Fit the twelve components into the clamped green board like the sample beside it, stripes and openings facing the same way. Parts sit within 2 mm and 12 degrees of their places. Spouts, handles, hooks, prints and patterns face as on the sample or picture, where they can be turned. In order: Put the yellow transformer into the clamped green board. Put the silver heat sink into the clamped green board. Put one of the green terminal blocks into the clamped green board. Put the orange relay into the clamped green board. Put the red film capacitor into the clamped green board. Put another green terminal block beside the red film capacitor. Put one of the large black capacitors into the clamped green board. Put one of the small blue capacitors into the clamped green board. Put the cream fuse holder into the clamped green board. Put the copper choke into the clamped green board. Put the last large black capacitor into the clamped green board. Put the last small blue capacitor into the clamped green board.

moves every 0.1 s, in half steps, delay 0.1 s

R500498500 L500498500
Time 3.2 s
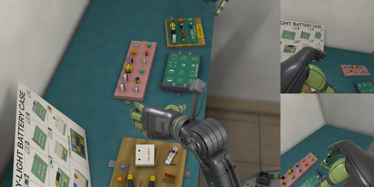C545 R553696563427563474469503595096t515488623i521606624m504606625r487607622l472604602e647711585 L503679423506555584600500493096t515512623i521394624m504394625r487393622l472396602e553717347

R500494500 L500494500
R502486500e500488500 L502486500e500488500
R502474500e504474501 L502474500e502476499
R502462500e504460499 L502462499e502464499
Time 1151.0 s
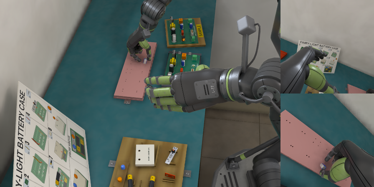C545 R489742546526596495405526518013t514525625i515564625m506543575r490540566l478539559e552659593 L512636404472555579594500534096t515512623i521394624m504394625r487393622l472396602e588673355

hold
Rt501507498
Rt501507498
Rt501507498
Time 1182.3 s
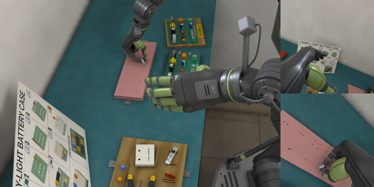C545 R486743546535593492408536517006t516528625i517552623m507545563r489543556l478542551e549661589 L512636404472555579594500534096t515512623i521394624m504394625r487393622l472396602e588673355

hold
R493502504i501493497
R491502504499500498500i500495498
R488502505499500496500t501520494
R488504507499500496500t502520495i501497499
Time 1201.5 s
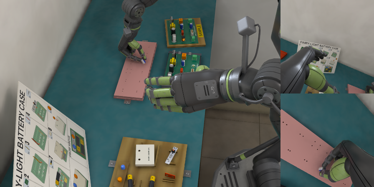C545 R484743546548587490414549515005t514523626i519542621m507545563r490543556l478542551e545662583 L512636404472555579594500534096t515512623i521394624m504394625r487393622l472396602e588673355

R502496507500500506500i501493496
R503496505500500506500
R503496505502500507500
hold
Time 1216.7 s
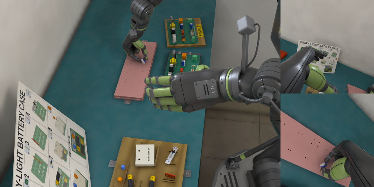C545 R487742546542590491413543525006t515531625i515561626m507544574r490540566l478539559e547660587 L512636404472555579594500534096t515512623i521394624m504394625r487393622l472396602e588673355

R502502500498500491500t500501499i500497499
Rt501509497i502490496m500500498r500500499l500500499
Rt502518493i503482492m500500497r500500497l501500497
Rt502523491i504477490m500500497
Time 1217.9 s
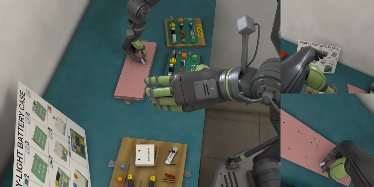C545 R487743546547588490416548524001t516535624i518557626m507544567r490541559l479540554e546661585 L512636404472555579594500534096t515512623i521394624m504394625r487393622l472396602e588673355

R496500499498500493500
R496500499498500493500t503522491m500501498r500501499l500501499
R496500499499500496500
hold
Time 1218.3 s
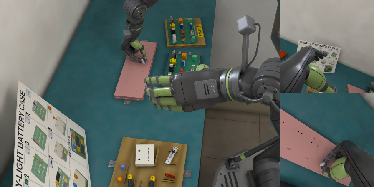C545 R487743546550586489418552524001t515534624i518556625m507544564r490541557l478541552e545662583 L512636404472555579594500534096t515512623i521394624m504394625r487393622l472396602e588673355

Ri502481491r499501499l500501499
hold
hold
R498498500499500498500
R496500501499500496500
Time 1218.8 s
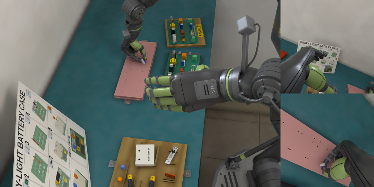C545 R487743546552585489419553524002t515533624i516555625m507545563r490542556l478542551e544662583 L512636404472555579594500534096t515512623i521394624m504394625r487393622l472396602e588673355

R494500500499500496500
R492500500499500496500t505524491i503483492r500501500
hold
hold
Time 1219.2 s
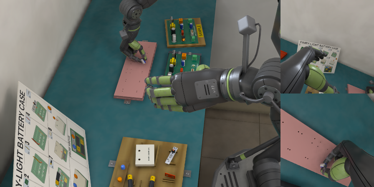C545 R487743546556582488421557523003t515531625i516553624m507545563r490543556l478542551e543663581 L512636404472555579594500534096t515512623i521394624m504394625r487393622l472396602e588673355

hold
R493498502t505526491i503485494
R491498502
R489500501
R489500501
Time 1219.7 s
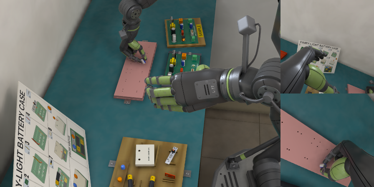C545 R486743547556582488421557523004t516530625i519552624m507545563r490543556l478542551e543663580 L512636404472555579594500534096t515512623i521394624m504394625r487393622l472396602e588673355

hold
Rt505528490
Ri500487494
hold
Ri501488495
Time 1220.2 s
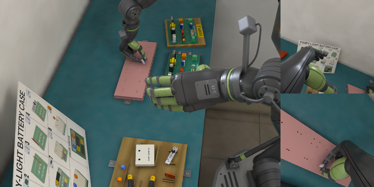C545 R486744547556582488421557523004t516529625i517552624m507545563r490543556l478542551e542664580 L513636404472555579594500534096t515512623i521394624m504394625r487393622l472396602e588673355

R489498501i502489495
R489498503
R487500503
R486500505t506529489
hold
R487498503i502490496
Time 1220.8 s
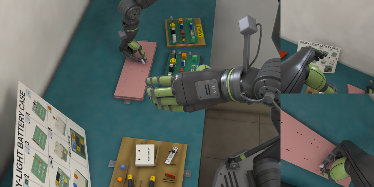C545 R486744547556582488421557523004t516529625i517551624m507545563r490543556l478542551e542664580 L513636404472555579594500534096t515512623i521394624m504394625r487393622l472396602e588673355

Ri502491496
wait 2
R487498503
R487498503501502504500
R484498504
Rt506530489i501491496
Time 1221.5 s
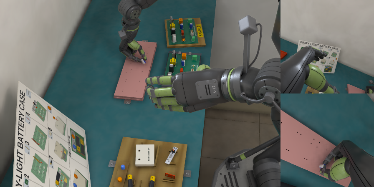C545 R486744547555582489421556524005t516528625i518551624m507545563r490543556l478542551e542664580 L513636404472555579594500534096t515512623i521394624m504394625r487393622l472396602e588673355

hold
Rt502529490i503485492
Ri503485492
hold
Ri503487494
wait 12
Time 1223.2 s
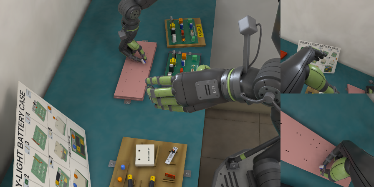C545 R486744547555583489421556524005t515527626i517549623m507545563r490543556l478542551e542664580 L513636404472555579594500534096t515512623i521394624m504394625r487393622l472396602e588673355

hold
hold
Rt504530490
hold
hold
hold
Ri502488494
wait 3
R486498505500500502500t504530489
hold
R484498504
hold
Ri502489495
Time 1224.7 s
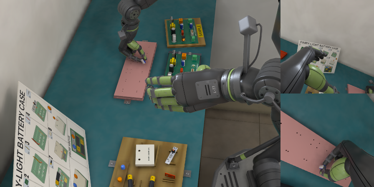C545 R485744547556582489421557523005t515526626i517548623m507545563r490543556l478542551e542664579 L513636404472555579594500534096t515512623i521394624m504394625r487393622l472396602e588673355

Ri502490495
hold
hold
hold
hold
hold
Rt505531489
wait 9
Rt505532489
Ri501491495
hold
hold
Ri502491496
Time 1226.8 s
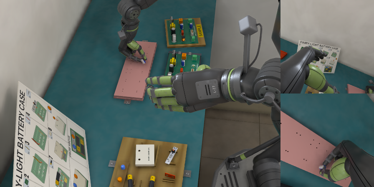C545 R485744547556582489421557523006t515526626i517548623m507545563r490543556l478542551e542664579 L513636404472555579594500534096t515512623i521394624m504394625r487393622l472396602e588673355

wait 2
R487498503500502500500
hold
R484498504498500500500
R484498504498500500500
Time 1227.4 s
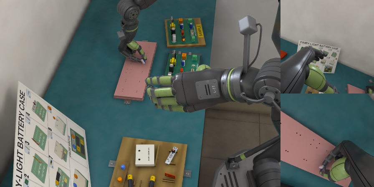C545 R485744547557582489422558524006t515526626i518548623m507545563r490543556l478542551e542664579 L513636404472555579594500534096t515512623i521394624m504394625r487393622l472396602e588673355

hold
Rt502531490i501487493
hold
hold
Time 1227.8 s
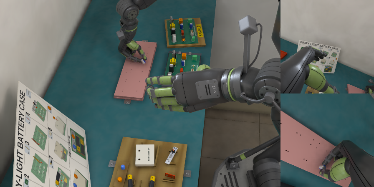C545 R485744547558581488422559523005t515526626i520547623m507545563r490543556l478542551e541665578 L513636404472555579594500534096t515512623i521394624m504394625r487393622l472396602e588673355

Ri500489494
Rt504532489
Ri500490495
hold
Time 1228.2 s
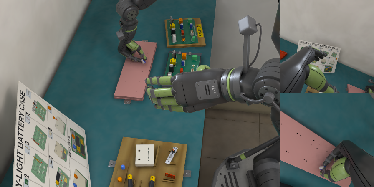C545 R485744547558581488422559523006t514525626i518546622m507545563r490543556l478542551e541665578 L513636404472555579594500534096t515512623i521394624m504394625r487393622l472396602e588673355

hold
R488498505
hold
Rt505532489
hold
hold
hold
Rt505532489
hold
Rt506532489
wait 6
Rt506532489
hold
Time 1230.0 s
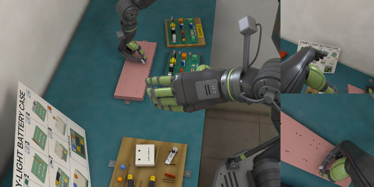C545 R485744547558581488422559523006t515525626i520546622m507545563r490543556l478542551e541665578 L513636404472555579594500534096t515512623i521394624m504394625r487393622l472396602e588673355

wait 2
R486498505t507532489
R486498507i500491495
hold
Rt506533489
Ri499491495
hold
Rt506533489i498490495
Ri496491495
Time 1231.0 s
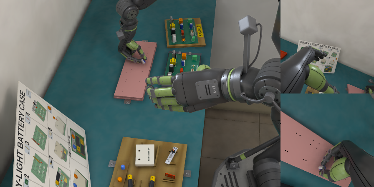C545 R485744547558581488422559523005t516525626i524545622m507545563r490543556l478542551e541665578 L513636404472555579594500534096t515512623i521394624m504394625r487393622l472396602e588673355

Rt507533489
R486500507i500492496
hold
Rt502533489i500490494
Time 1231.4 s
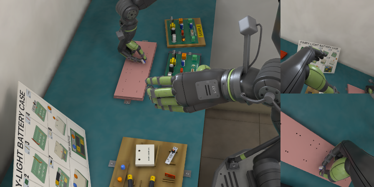C545 R485744547558581488422559523006t515524626i519546622m507545563r490543556l478542551e541665578 L513636404472555579594500534096t515512623i521394624m504394625r487393622l472396602e588673355

hold
hold
Rt505533489
Ri502491495
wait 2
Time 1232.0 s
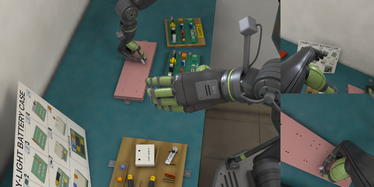C545 R485744547557581488422559523006t513524626i518545621m507545563r490543556l478542551e541665578 L513636404472555579594500534096t515512623i521394624m504394625r487393622l472396602e588673355

hold
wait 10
R487498509500502500500
hold
hold
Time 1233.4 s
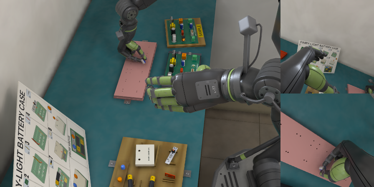C545 R485744547558581488423559523006t514524626i518545621m507545563r490543556l478542551e541665578 L513636404472555579594500534096t515512623i521394624m504394625r487393622l472396602e588673355

hold
hold
hold
hold
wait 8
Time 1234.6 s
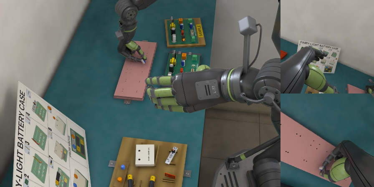C545 R485744547558580488423559523006t513524626i518545621m507545563r490543556l478542551e541665578 L513636404472555579594500534096t515512623i521394624m504394625r487393622l472396602e588673355

Ri502491496
hold
hold
Ri502491495
R488500507t506533489
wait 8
R485498509
Ri502492496
R484500508t504533489i502491495
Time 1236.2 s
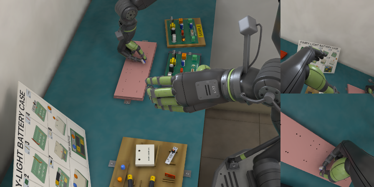C545 R485744547558580488423560523006t514524626i518545621m507545563r490543556l478542551e541665577 L513636404472555579594500534096t515512623i521394624m504394625r487393622l472396602e588673355

hold
hold
R484500508
hold
hold
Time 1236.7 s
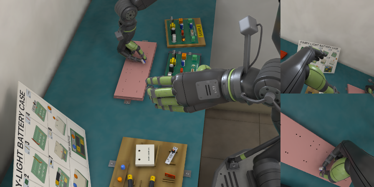C545 R484744547558580488423559523007t513523626i518544621m507545563r490543556l478542551e541666577 L513636404472555579594500534096t515512623i521394624m504394625r487393622l472396602e588673355

hold
R484498508
hold
hold
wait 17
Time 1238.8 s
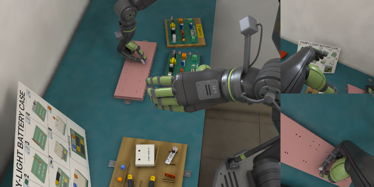C545 R484745547558580488423560523007t513523626i518544621m507545563r490543556l478542551e541666577 L513636404472555579594500534096t515512623i521394624m504394625r487393622l472396602e588673355

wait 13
R484498508
R484498508501500504500
hold
hold
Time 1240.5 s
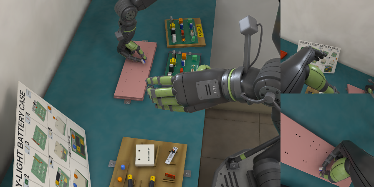C545 R484744547558581488423559523007t513523626i518544621m507545563r490543556l478542551e541666577 L513636404472555579594500534096t515512623i521394624m504394625r487393622l472396602e588673355

hold
hold
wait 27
R482498508
hold
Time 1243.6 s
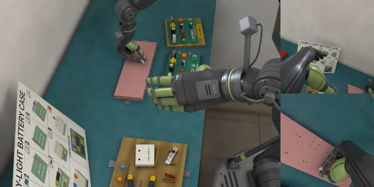C545 R484744547558581488422559523007t513523626i518544621m507545563r490543556l478542551e541666577 L513636404472555579594500534096t515512623i521394624m504394625r487393622l472396602e588673355

hold
hold
hold
hold
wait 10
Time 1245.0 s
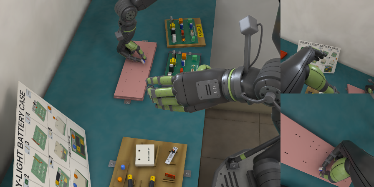C545 R484745547558581488423559523007t513522626i518544621m507545563r490543556l478542551e541666577 L513636404472555579594500534096t515512623i521394624m504394625r487393622l472396602e588673355

hold
hold
hold
hold
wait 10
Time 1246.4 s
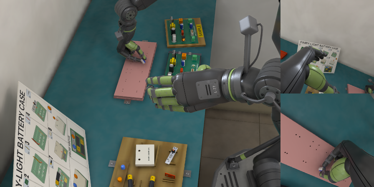C545 R484745547558581488423559523007t513522626i518544621m507545563r490543556l478542551e541666577 L513636404472555579594500534096t515512623i521394624m504394625r487393622l472396602e588673355

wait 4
R482500508500502500500
hold
hold
R484498508
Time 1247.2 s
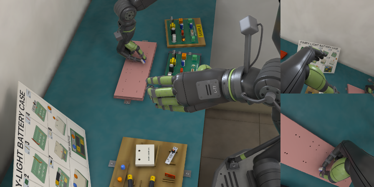C545 R484745547559580488423560523007t513522626i518543620m507545563r490543556l478542551e540666576 L513636404472555579594500534096t515512623i521394624m504394625r487393622l472396602e588673355

hold
hold
hold
hold
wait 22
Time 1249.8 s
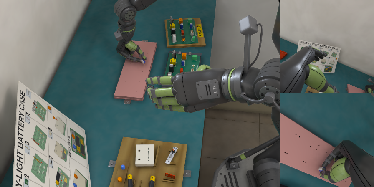C545 R484745547559580488423560523007t513522626i518543620m507545563r490543556l478542551e540666576 L513636404472555579594500534096t515512623i521394624m504394625r487393622l472396602e588673355

hold
hold
R484498508501500504500
R482498508
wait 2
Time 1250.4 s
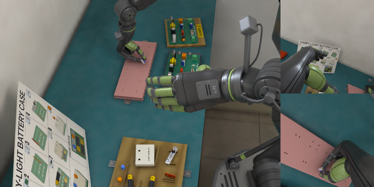C545 R484745547558580488423559523007t513522626i518543620m507545563r490543556l478542551e540666576 L513636404472555579594500534096t515512623i521394624m504394625r487393622l472396602e588673355

hold
hold
hold
hold
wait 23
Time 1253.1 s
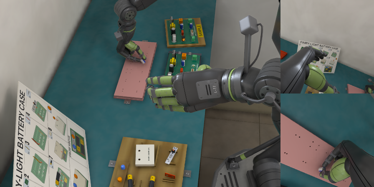C545 R484745547558580488423559523007t513522626i518543620m507545563r490543556l478542551e540666576 L513636404472555579594500534096t515512623i521394624m504394625r487393622l472396602e588673355

hold
hold
hold
hold
hold
hold
hold
R483500510
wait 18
R484498508
hold
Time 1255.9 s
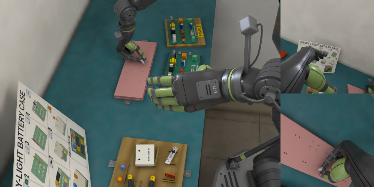C545 R484745547558580488423559523007t513522626i518543620m507545563r490543556l478542551e540666576 L513636404472555579594500534096t515512623i521394624m504394625r487393622l472396602e588673355

hold
hold
hold
hold
hold
hold
hold
hold
R483500510
hold
hold
hold
hold
hold
hold
hold
hold
R484500508
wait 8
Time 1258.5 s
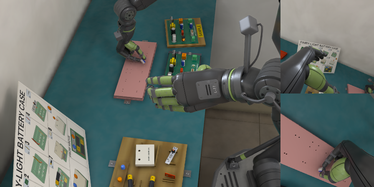C545 R483745547558580488423559523007t513521626i518543620m507545563r490543556l478542551e540666576 L513636404472555579594500534096t515512623i521394624m504394625r487393622l472396602e588673355

hold
hold
hold
hold
hold
hold
hold
hold
hold
hold
hold
hold
hold
hold
hold
hold
hold
R484500508
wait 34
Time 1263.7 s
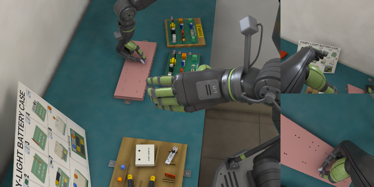C545 R483745547558580488423559523007t513521626i518543620m507545563r490543556l478542551e540666576 L513636404472555579594500534096t515512623i521394624m504394625r487393622l472396602e588673355

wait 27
R484500508
hold
R481500510
hold
hold
hold
hold
hold
hold
hold
hold
hold
hold
hold
Ri501496498
hold
hold
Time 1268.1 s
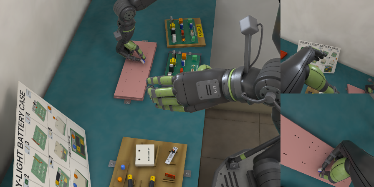C545 R483745547558580488423559523007t513521626i519541619m507545563r490543556l478542551e540666576 L513636404472555579594500534096t515512623i521394624m504394625r487393622l472396602e588673355

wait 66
R481500510
hold
hold
hold
hold
hold
hold
hold
hold
hold
hold
hold
hold
hold
hold
hold
hold
hold
hold
hold
hold
hold
hold
hold
hold
hold
hold
hold
hold
hold
hold
hold
hold
hold
hold
hold
hold
hold
hold
hold
R481498510
hold
hold
hold
hold
hold
hold
hold
hold
hold
hold
hold
hold
hold
hold
hold
hold
hold
hold
hold
hold
hold
hold
hold
hold
hold
hold
hold
hold
hold
hold
hold
hold
hold
hold
hold
hold
hold
hold
hold
hold
R485494509501502511500e504486509
R487490509504502517500e513474522
